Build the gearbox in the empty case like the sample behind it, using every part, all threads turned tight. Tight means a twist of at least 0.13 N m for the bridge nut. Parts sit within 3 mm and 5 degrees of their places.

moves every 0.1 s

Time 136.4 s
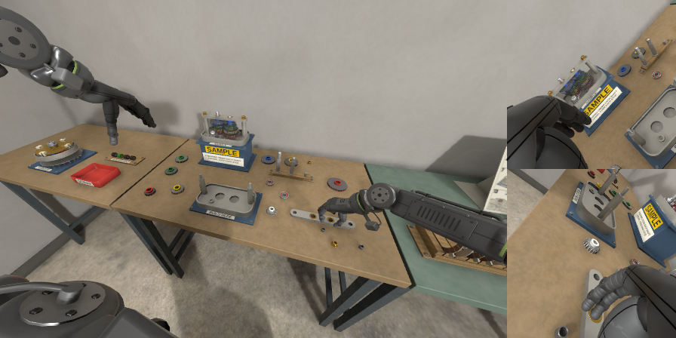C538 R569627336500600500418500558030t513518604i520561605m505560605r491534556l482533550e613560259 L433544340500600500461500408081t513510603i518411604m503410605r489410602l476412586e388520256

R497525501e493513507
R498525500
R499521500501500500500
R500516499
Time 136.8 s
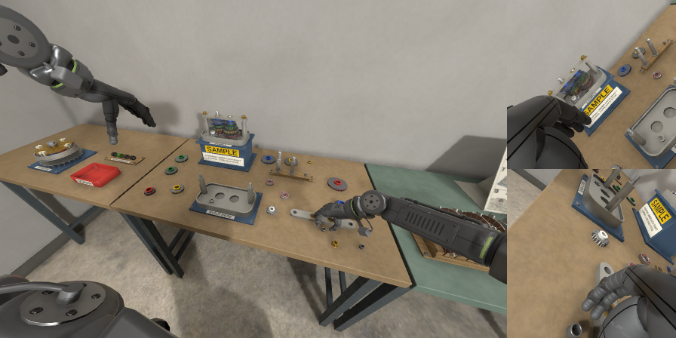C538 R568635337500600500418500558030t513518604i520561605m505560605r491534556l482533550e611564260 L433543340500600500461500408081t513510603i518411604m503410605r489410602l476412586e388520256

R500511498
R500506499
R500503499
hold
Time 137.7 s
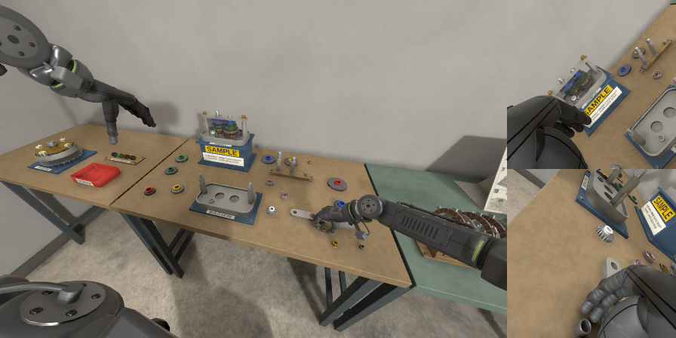C538 R568639337500600501418500558023t513521604i520557605m505556605r491534556l482533550e611566261 L433543340500600500461500408081t513510603i518411604m503410605r489410602l476412586e388520256

Rt500503500i500494500m500495500
Rt500503500i500495500m500495500
Rt500503500i500494500m500495500
Rt500504500i500494500m500495500
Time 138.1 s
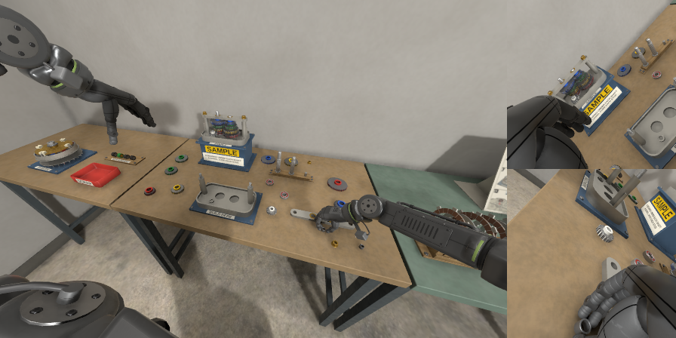C538 R568639337500600501418500558013t513524604i520550606m505550605r491534556l482533550e611566261 L433543340500600500461500408081t513510603i518411604m503410605r489410602l476412586e388520256

Rt500504500i500494500m500495500
Rt500504500i500494500m500495500
Rt500499500i500499499m500494499
Rt500504499i499497499m500498499l501500499
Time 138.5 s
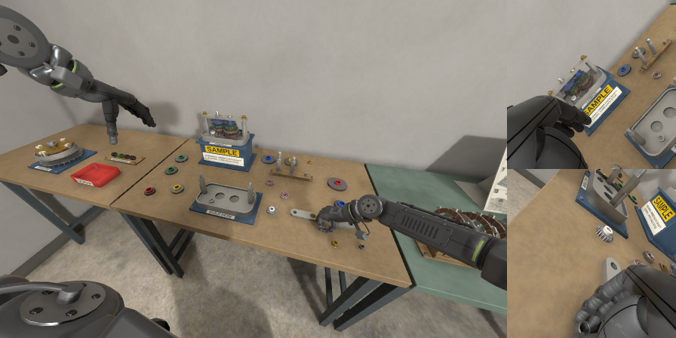C538 R568639337500600501418500558009t513524605i520546606m505546606r491534556l482533550e611566261 L433543340500600500461500408081t513510603i518411604m503410605r489410602l476412586e388520256

Rt501510497i499496498m500498498r500500498l501500498
hold
R500497498t501507498r500500497l500500498
R500492498l500500498
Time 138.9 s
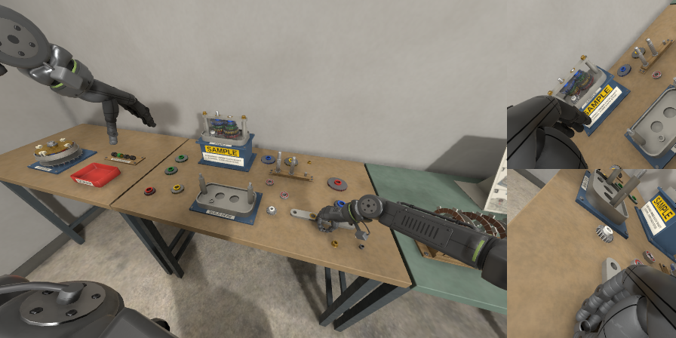C538 R568638337500600501418500558008t513526604i520547606m506547605r491534553l482533548e611566261 L433543340500600500461500408081t513510603i518411604m503410605r489410602l476412586e388520256

R499485498r500500498
R489478494r500500498l501500498
R474471489500501500500r500500498e502474501
R458466482t500507498r500501498l500501498e499464505
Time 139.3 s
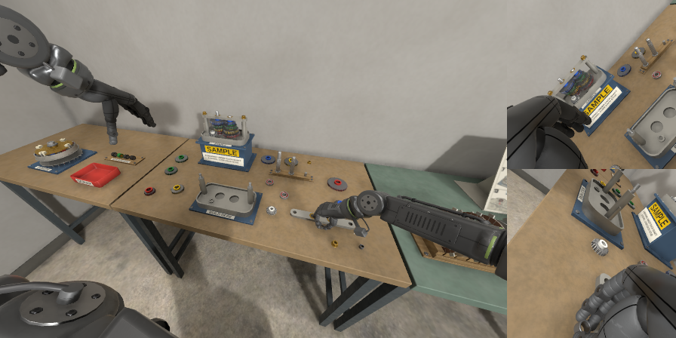C538 R562630335500600501419500558008t513526604i520546606m506547605r492533551l482533546e612561260 L433543340500600500461500408081t513510603i518411604m503410605r489410602l476412586e388520256

R445461478500501500500t501508498i499495498m499497498r500501498e492454509
R438458475500501500500t501509498m499496498l500501498
R436457474r500501498
R436457473499501501500
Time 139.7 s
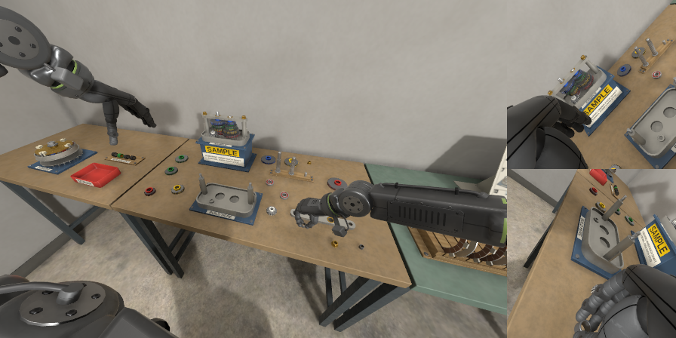C538 R540616327501600501420500559007t513527604i520546605m505546605r492535549l482534544e608543264 L433544340500600500461500408081t513510603i518411604m503410605r489410602l476412586e388520256

R436458473499501501500l500501499e466448513
R440461475e463451511
R447465477500501500500r500501499e464459508
R457472482e470471506
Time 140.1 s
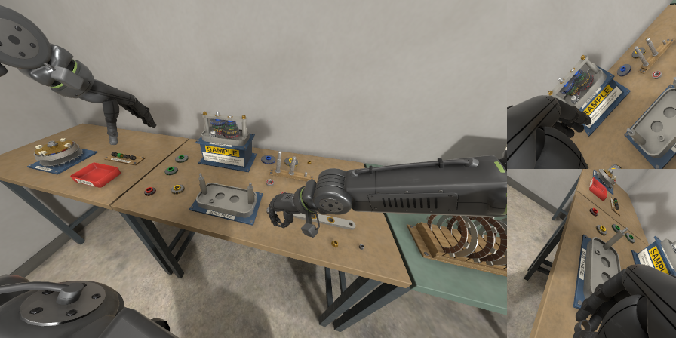C538 R519602318501600501420500560007t513527604i520546605m505547605r492535548l482535543e595525268 L433543340500600500461500408081t513510603i518411604m503410605r489410602l476412586e389520256

R469479486500501501500e481484504
R481487491e490496504
R490492494e499504503
R495496496e501506503
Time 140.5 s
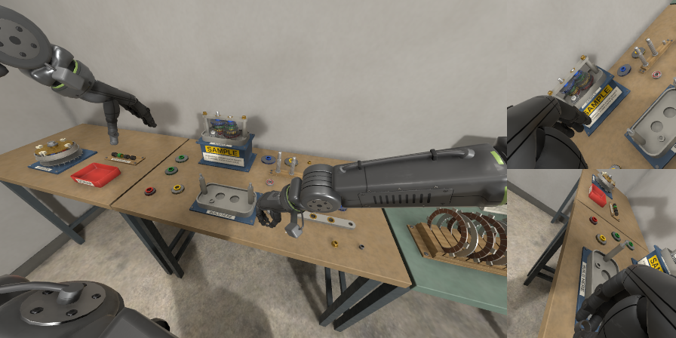C538 R512597316500600501421499561007t513527604i520546605m505547605r492536547l482535543e590521269 L433543340500600500461500408081t513510603i518411604m503410605r489410602l476412586e389520256

Re501505502
hold
R500499499
hold
R501499499
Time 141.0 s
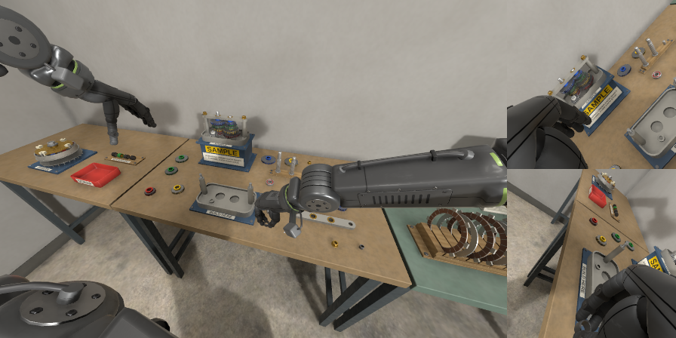C538 R512597316500600501421499561007t513527604i520546605m505547605r492536547l482535543e591522269 L433543340500600500461500408081t513510603i518411604m503410605r489410602l476412586e389520256

B502501502
B509506509
B520512518
B530519527
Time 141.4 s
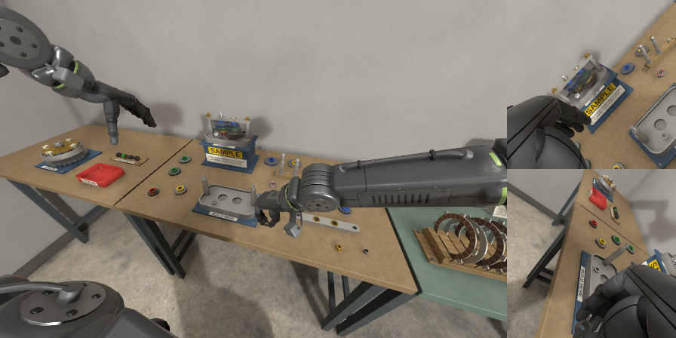C538 R512597316499600501421499561007t513527604i520546605m505547605r492536547l482535543e590523272 L433543341500600500461500408081t513510603i518411604m503410605r489410602l476412586e388520259

B538525535
B545529542
Rm500497499 B549532546
B552534549
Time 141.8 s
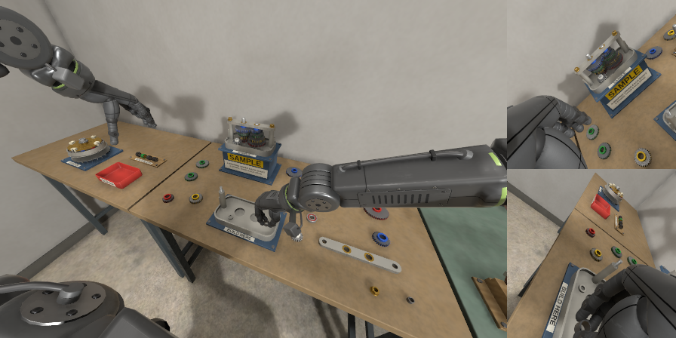C538 R512597316500600501421499561007t513527604i520546605m505547605r492536547l482535543e590522269 L433544341500600500461500408081t513510603i518411604m503410605r489410602l476412586e388520256

B553535550
B551534549
B547532545
B543528540
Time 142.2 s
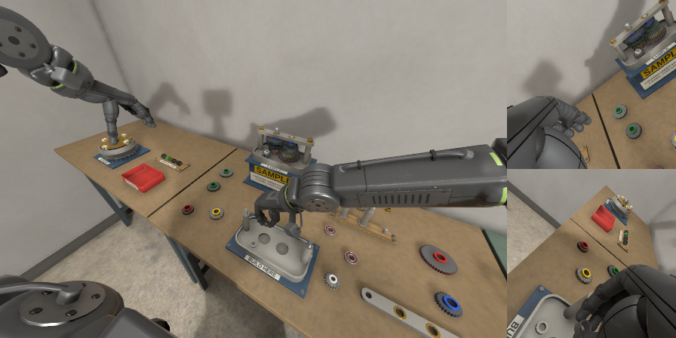C538 R512597315500600500421500561007t513527604i520546605m505547605r492536547l482535543e590522268 L433544340500600499461500408081t513510603i518411604m503410605r489410602l476412586e388520255

B536523534
B527517526
B518511516
B508505507
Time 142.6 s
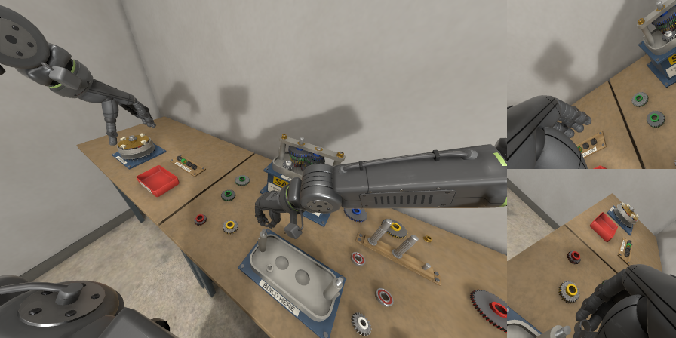C538 R512597315500600500421500561007t513527604i520546605m505547605r492536547l482535543e591522267 L433544339500600500461500408081t513510603i518411604m503410605r489410602l476412586e389520254

hold
hold
hold
hold
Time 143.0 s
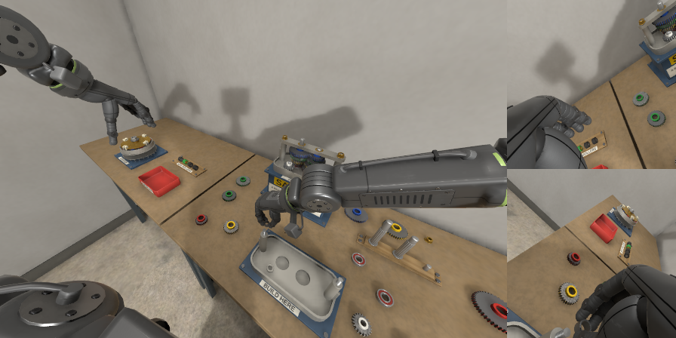C538 R512597316500600501421499561007t513527604i520546605m505547605r492536547l482535543e591522270 L433543340500600500461500408081t513510603i518411604m503410605r489410602l476412586e388520257

hold
hold
hold
hold
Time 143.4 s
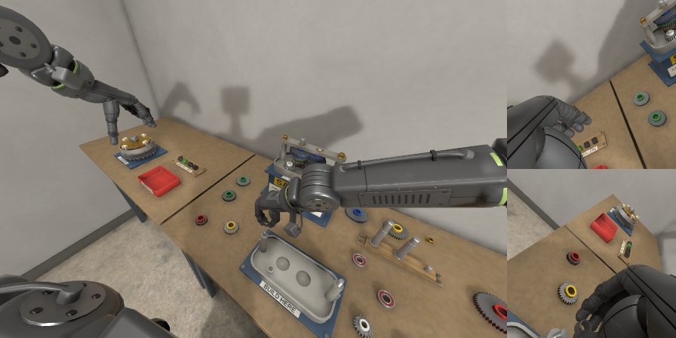C538 R512597315500600501421499561007t513527604i520546605m505547605r492536547l482535543e591522269 L433544340500600500461500408081t513510603i518411604m503410605r489410602l476412586e389520256

R500504498
R500509499
R500510499
R500507499
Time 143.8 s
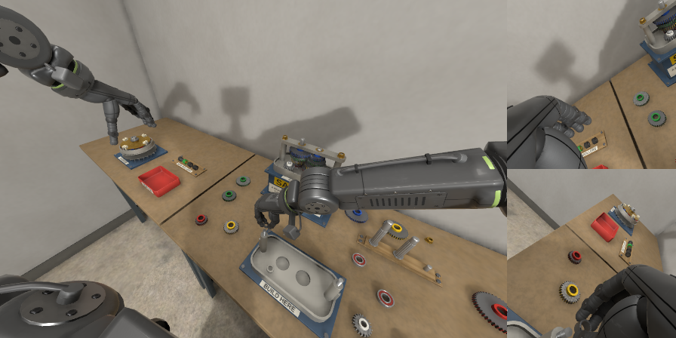C538 R512600316500600501421499561007t513527604i520546605m505547605r492536547l482535543e590523270 L433543340500600500461500408081t513510603i518411604m503410605r489410602l476412586e389520256

R500504498
hold
hold
hold
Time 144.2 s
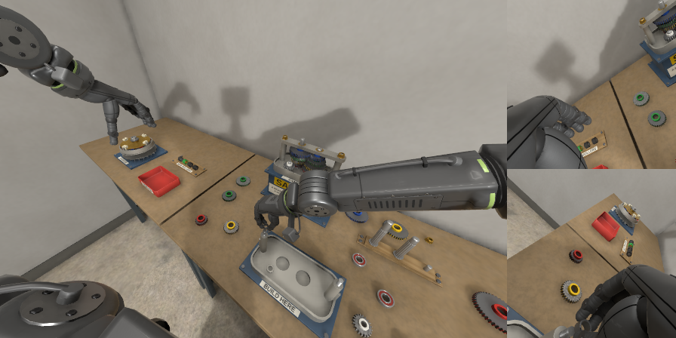C538 R511601316500600501421499561007t513527604i520546605m505547605r492536547l482535543e590524270 L433543340500600500461500408081t513510603i518411604m503410605r489410602l476412586e389520256

hold
R500504499499500500500
R499508498e502510504
R499509498e502514505
R500508499e502514505
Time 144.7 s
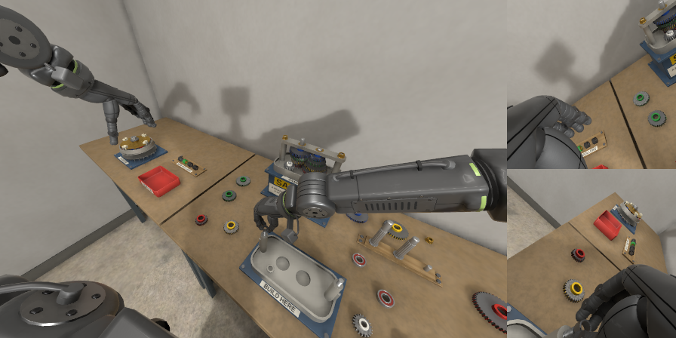C538 R511603315500600500421500561007t513527604i520546605m505547605r492536547l482535543e590527271 L433543340500600500461500408081t513510603i518411604m503410605r489410602l476412586e389520256

R500508499e502511504
R501509499e500509504
R500510498t500509497i498494498e501511504
R500512498e502514504
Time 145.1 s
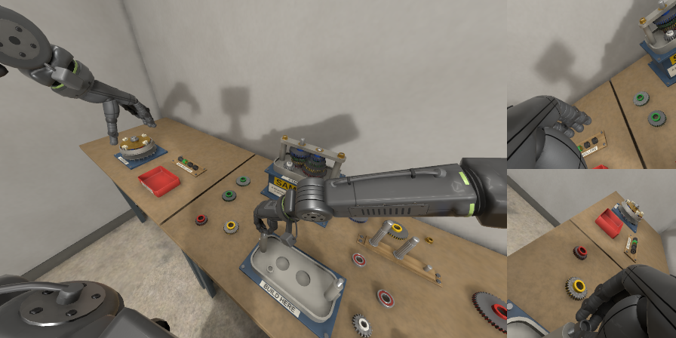C538 R511606316500600500421500561007t513527604i520546605m505547605r492536547l482535543e591530273 L433544340500600500461500408081t513510603i518411604m503410605r489410602l476412586e389520256

R501511498e503516504
R501508499500500499500e503514503
hold
hold
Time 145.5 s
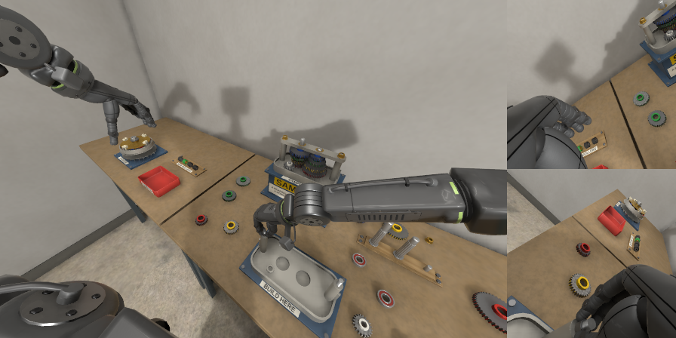C538 R511610316501600499421501561007t512527604i520547606m505547605r492536547l482535543e592535274 L433543340500600500461500408081t513510603i518411604m503410605r489410602l476412586e389520256

hold
Rt501506498i499495498m500497499
Rt500502500i500498500m500499500
R501498499t500499500i500501500m500501500
